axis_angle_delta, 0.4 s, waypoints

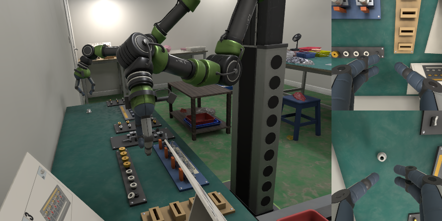R 689 -494 118, -7 1 -100, -100 -3 7, 25, tips 0 -22 145, 12 20 147, -12 20 147. L 578 451 173, 0 0 -100, 13 99 0, 26, tips 0 22 146, 12 -21 147, -12 -21 147. Base. Camera 707 1007 450, -30 -90 -31, -94 33 -6

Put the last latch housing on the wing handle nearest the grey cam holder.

right position: 1.0 -0.7 -7.5; rotation: -0.19 -0.22 -0.96 4.1; gripper: 2.6; thumb: 0.0 0.0 0.0; index: 0.0 0.0 0.0; middle: 0.0 0.0 0.0
left position: 0.0 0.0 -7.5; gripper: 2.6; thumb: 0.0 0.0 0.0; index: 0.0 0.0 0.0; middle: 0.0 0.0 0.0
base: 0.0 0.0 0.0
